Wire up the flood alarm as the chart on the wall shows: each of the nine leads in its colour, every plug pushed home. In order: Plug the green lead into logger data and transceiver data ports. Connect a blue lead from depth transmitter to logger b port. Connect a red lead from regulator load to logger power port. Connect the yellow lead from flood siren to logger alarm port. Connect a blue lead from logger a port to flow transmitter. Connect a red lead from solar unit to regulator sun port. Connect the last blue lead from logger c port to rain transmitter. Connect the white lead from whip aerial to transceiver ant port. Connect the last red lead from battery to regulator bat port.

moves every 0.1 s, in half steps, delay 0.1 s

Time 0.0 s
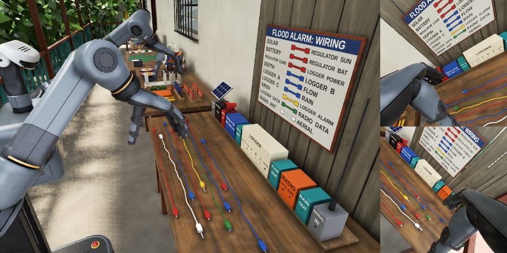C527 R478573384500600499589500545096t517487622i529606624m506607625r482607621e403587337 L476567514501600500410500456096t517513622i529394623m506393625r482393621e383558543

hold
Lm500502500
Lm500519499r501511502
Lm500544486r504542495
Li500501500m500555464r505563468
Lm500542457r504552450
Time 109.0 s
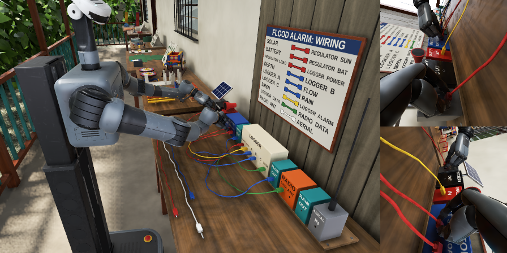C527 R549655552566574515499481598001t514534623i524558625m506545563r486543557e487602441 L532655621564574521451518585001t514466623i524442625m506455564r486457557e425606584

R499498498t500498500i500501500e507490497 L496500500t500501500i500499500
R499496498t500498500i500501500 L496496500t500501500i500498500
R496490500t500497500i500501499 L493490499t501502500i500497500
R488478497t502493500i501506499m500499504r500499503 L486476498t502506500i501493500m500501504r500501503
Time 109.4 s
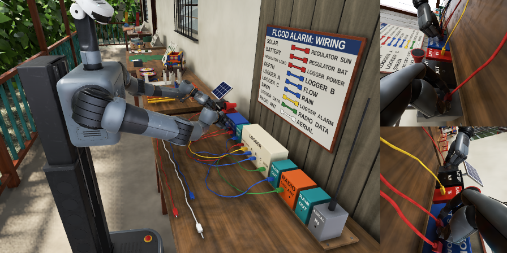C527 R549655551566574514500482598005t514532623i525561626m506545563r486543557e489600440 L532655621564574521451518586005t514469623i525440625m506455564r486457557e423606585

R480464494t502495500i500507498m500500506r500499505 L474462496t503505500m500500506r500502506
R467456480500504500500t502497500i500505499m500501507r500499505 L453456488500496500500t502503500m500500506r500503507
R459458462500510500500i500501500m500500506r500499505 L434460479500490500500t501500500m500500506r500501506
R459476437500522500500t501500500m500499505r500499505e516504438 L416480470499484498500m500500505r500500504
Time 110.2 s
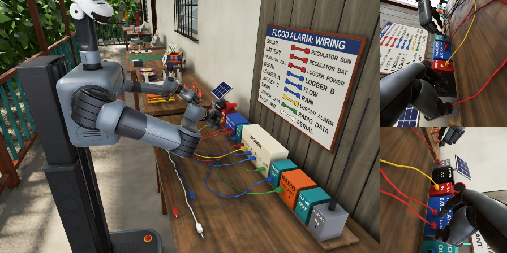C527 R536646533567574500520481596012t516526623i525567625m506544575r487541566e493602421 L506646614560573532438518577013t516474623i525433625m506456574r487459566e387599584

R466510410500538500500e483530457 L404514462500476500500
R464510411499538498500e482528460 L409514464499474498500
R464512411497536499500 L422514467499472498500
R464512411498536501500 L445510474500470500500
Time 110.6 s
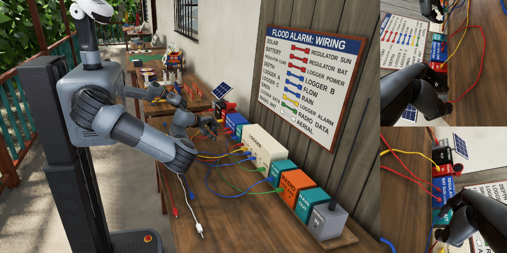C527 R528648511564574480548481586012t516526623i525567625m506544575r487541566e489610409 L483649605552573544423518561013t516474623i525433625m506456574r487459567e361596568

R467510412498538501500 L468508483501466502500
R467510412498538501500e475524469 L479508487498464501500
R465512413498538501500e475522469 L479508487498464501500
R466512410497538499500e473524468 L478504486500462500500e507430530
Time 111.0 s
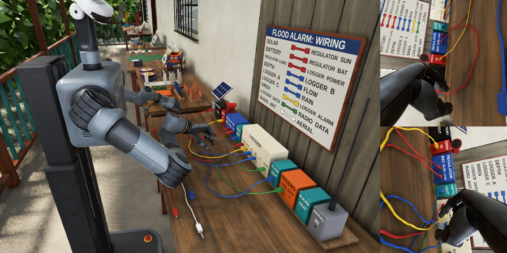C527 R522650493558574466567482572012t516526623i525567625m506544575r487541566e485614402 L476651602541573555411518543013t516474623i525433625m506456574r487459567e356588568

R465510408497538499500e470524467 L478504486502462499500e508460518
R465510408498538501500e469522466 L476506486503462501500e502492504
R466510410498538501500e467520465 L477506488501462502500e496520491
R466512410498538501500e464518464 L477506488500462500500e490542478
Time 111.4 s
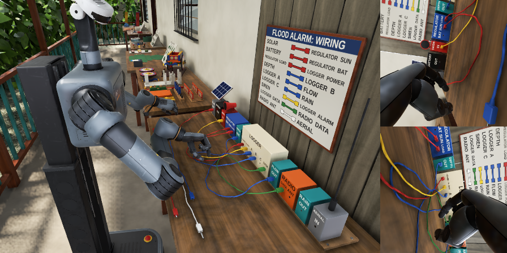C527 R514652473546574451583482552012t516526623i525567625m506544575r487541566e479619394 L470652599525573564403518517013t516474623i525433625m506456574r487459567e357579571

R466510410497536499500e459520462 L479506487502462499500e492550477
R465510408499536498500e422544463 L479506487503464501500e502546484
R466510410500536500500e385562468 L482506488501464502500e507544490
R468512414498536501500e380556477 L480504489500462500500e510546489
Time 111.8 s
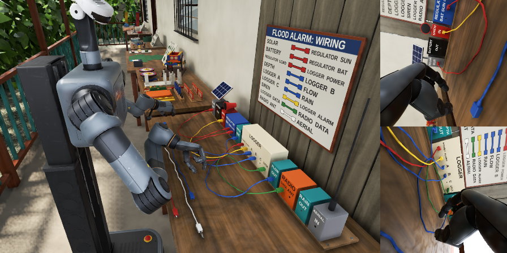C527 R507653453533574441594481528012t516526623i525567625m506544575r487541566e468625385 L465653597506572569402518489013t516474623i525433625m506456574r487459567e356588567

R470510424496532500500e399538484 L479506487500462500500
R477508440497524499500e425522490 L480506489500462500500
R485506456497518499500e448512492 L483506490501466502500
R491504475e472506497 L490504493501478502500
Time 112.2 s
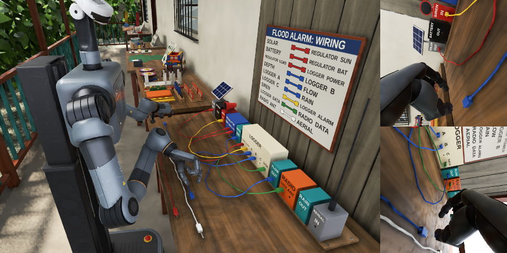C527 R500655437518574435598482507012t516526623i525567625m506544575r487541566e446633380 L460654594487573567409519462013t516474623i525433625m506456574r487459567e358599564

hold
R500500500500500500500
hold
R500504500 L500502500
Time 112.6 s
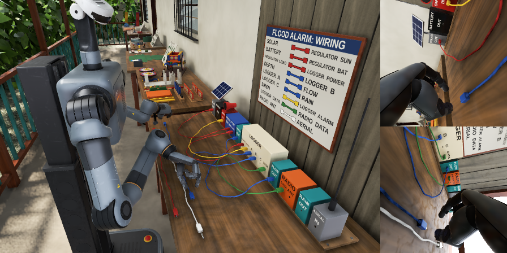C527 R499655434516574434598482503012t516526623i525567625m506544575r487541566e443634380 L458655593480572566413518454013t516474623i525433625m506456574r487459567e360603563

R501520502e483506506 L500516500
R503536503e468512512 L501532502499498498500
R506542504e465514516 L501538502
R509540505e468514517 L500540500
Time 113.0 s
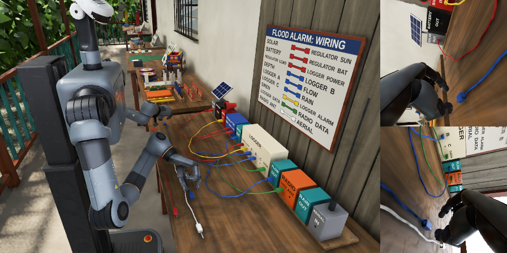C527 R499659434516574434598482503012t516526623i525567625m506544575r487541566e439635381 L458658593480573566414518453013t516474623i525433625m506456574r487459567e361604562

R507532501e473510512 L500534500
R502522499e479506507 L500524500
Re488502503 L500512500
R499506498
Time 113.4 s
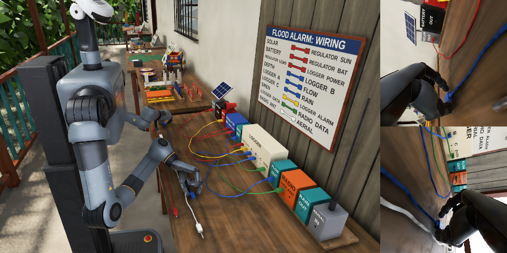C527 R500666435516574434598482503011t515527623i525567625m506544575r487541566e433638384 L458666593480573566414519453012t515473623i525433625m506456574r487459567e362607562

Rt503499501 Lt502501501
Rt503498501 Lt503501501
Rt503500501i500498500 Lt503498501i500504500
Rt503503500i500496500 Lt502495500i499506500
Lt502495500
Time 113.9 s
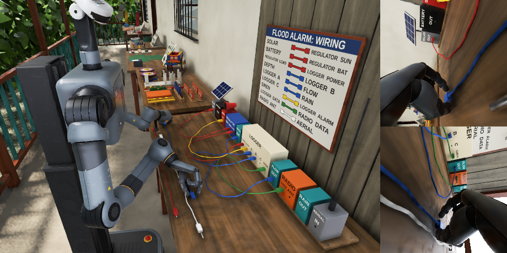C527 R500666435516574434598482503011t515528623i525566625m506544575r487541566e433638384 L458666593480573566414519453011t515473624i525434625m506456574r487459567e362607562

Rt502504500i499496500 Lt502494500i499506500
Ri500495500 Lt502495500i500507500
Lt501495500i499507499
Rt501503501i499494500 Lt501496499
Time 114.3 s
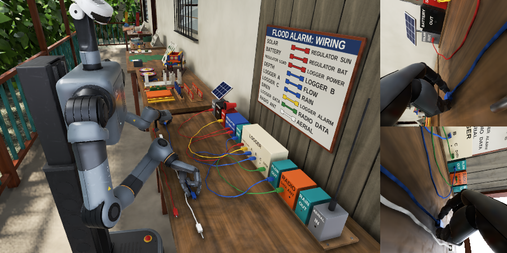C527 R501666435516574434598481503006t515531623i525563625m506544575r487541566e433638384 L458665593480573566414519453004t516468624i525439626m506456574r487459567e362607562

Rt501503501i499494500 Lt501491497i499510496m500500498r500500497
Rt501504500i499493499 Lt502487495i499515494m500500497
Rt501504498i499493497 Lr500500497
Rt502509497i499489495m500500497r500500498 Lt503487496i499517494m500500497r500500497
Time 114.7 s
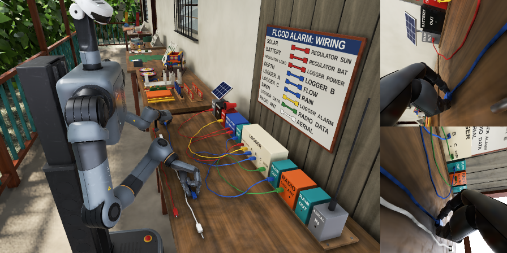C527 R501666435517574434598481503003t516532624i525561626m506544575r487541566e433638384 L459665593481573566414520453002t515466623i525440626m506456573r487459565e362607562

Rt502513496i499485494r500500497 Lm500500497r500500497
R497504499t502511496m500500497 L497504499m500500497r500500497
R496492502t502511497m500500497r500500497e486504508 L498492496
R496478506m500500497r500500497e476510520 L499478494m500500497r500500497
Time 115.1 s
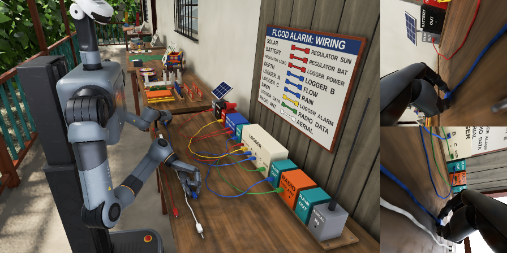C527 R501666435516574434598481503001t515535623i525561625m506544572r487541564e433638384 L459665593480573566414519453001t515465623i525440626m506456569r487459561e362607562

R497466508501500502500t503509498i499488496m500500497e474510525 L501466493t504489497i499514495m500500497
R497466508t503506499i500492498m500500497r500500497e477510526 L500466491t503493499i499510497m500500497r500499497
R498480505t503505499i500494498m500500497e486506517 L501478493t503494499i499508497m500499498r500499499
Rm500500497r500501498 Lm500500499r500499500
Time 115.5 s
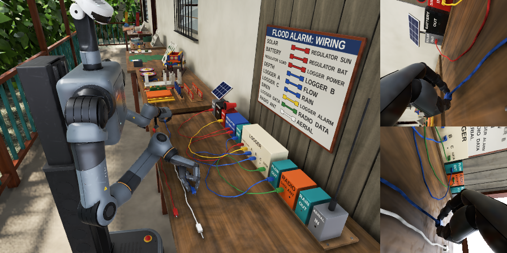C527 R500660436516574435598482503002t515533623i525559625m506544568r487541560e428640389 L459660591480573566414519453002t515467623i525441626m506456566r487459558e361606562

Rm500501498 Lt503492498
Rt501506498 Lm500500501
R502500499500498500500t501507498i499492498 L502500499t502491498i499509497
R515498500500490500500t501508498i499491497r500501499e491498495 L518500496500506500500t502490497m500500499
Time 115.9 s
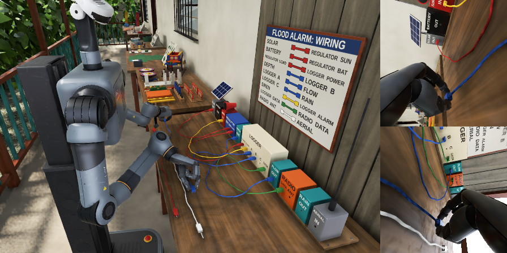C527 R500659437516574434598482503003t516532624i525559625m506545565r487542558e427640390 L459659591480573566414519453003t516468624i525441625m506456565r487458558e361606562

R529498500500480500500m500500499e487496490 L540500491500512500500i499510496r500499499
R538500501500474500500r500501499e496492477 L563500485500516500500t503490497
R541502499500470500500t502510497i499490496r500500499 L578500478500522500500
R543502498500468500500t503513496i499488495m500500499r500500499 L587498465500526500500t503489497i499511496r500500499
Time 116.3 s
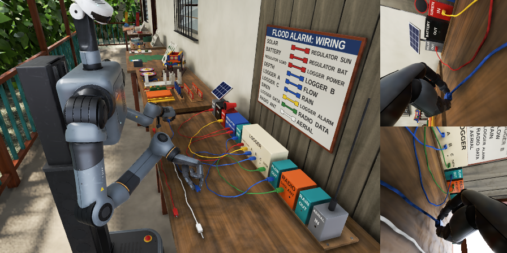C527 R505659437524574437597482516003t515532623i525559625m506545565r486543558e426639387 L467659589485573567410519459002t515467624i525441625m506456564r486457557e367609565

R544500496502468499500t503511497i499490497 L588498452500528500500
R542498492502470499500t503512497i499488496 L580496440500528500500t503487497i499513496m500499499
R542498490500470500500t503513496i499486495 L571496429500528500500t504486496i499515495e552524514
R542498486502468499500t504515495i499484493 L563496419499530498500t504484495i499517493e551520510
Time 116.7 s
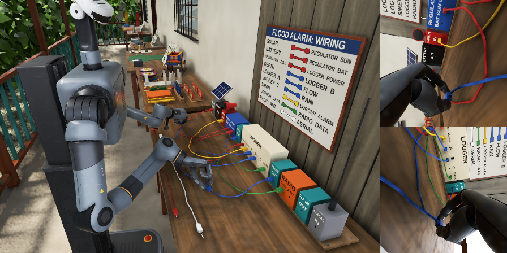C527 R515659436537574444591483538002t515533623i525559625m506545564r486543557e430635378 L486659580498572569404518478002t515467623i525441625m506455564r486457557e379616569

R540498482502468499500t504517495i499483493 L556496416497530499500t504482494i499519492e547522503
R538498477500468500500t504517494i499482492 L553494413497528499500t504481493i498520491e549524496
R539496474500468500500 L554494410500528500500
R537496470502470499500 L555494412500530500500
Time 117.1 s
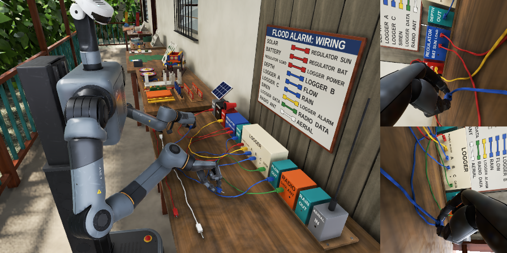C527 R525659433549574454580483558001t515534623i525558625m506545564r486543557e433627367 L500658562513573567402518499002t514466623i524442625m506455563r486457556e391621570

R534496467502470499500 L556494414497530499500t506481494
R530496465500468500500 L554496415497528499500
R529494463500468500500 L553494413498528501500e563518489
R529494463502470499500 L555494412498530501500
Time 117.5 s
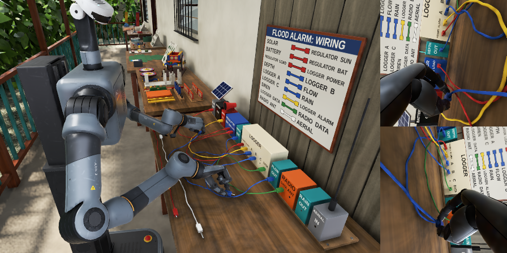C527 R533658427559574467564483575001t514534623i524558625m506545564r486543557e435616355 L514657543527573563404518520001t514466623i524442625m506455563r486457556e403627567

R530494465503470501500 L556492414499530498500
R533494466501468502500 L554492415499528498500
R535492467500468500500t506516495i499484494 L554490415498530501500
R537492466500470500500t506517494i499483493 L554488415498530501500
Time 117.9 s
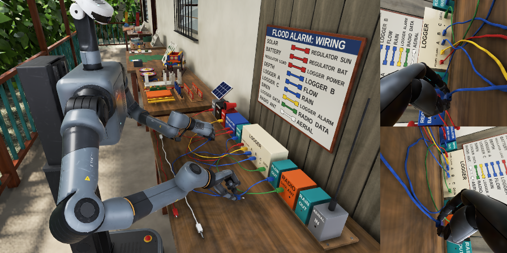C527 R540657420564575482545482588001t514534623i524558625m506545564r486543557e438602347 L527655524540573556410518540001t514466623i524442625m506455563r486457556e417630563

R542492466500472500500 L555488416498530501500e570498484
R555488460502474499500 L555486416498530501500e571492483
R568482456502478499500t505515495i499484493 L555486416497530499500t507481494
R575480458501480502500t505517494i499482492 L555486416497532499500
